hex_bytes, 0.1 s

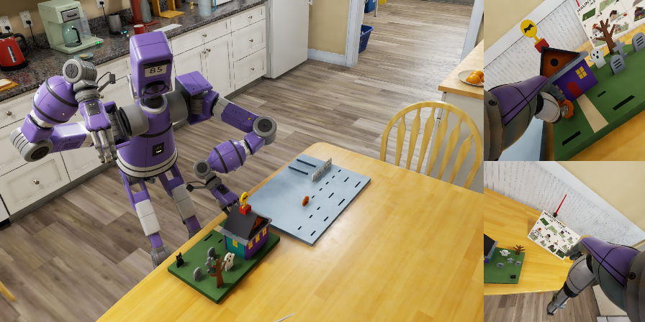R -416 615 1025, 0 100 0, 43 0 -90, 96, tips 15 -12 123, 21 106 124, 4 106 125, -13 107 122. L -92 1061 1196, 22 95 -20, -70 30 65, 0, tips 18 -56 117, 21 -71 126, 4 -70 128, -10 -40 66. Base. Camera 1111, -3 55 83, 100 5 0

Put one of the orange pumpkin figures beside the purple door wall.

80080080080080080000080080080080080080080080080080080080080A808825800800800FFF800800800800800800800800800800800800800800800
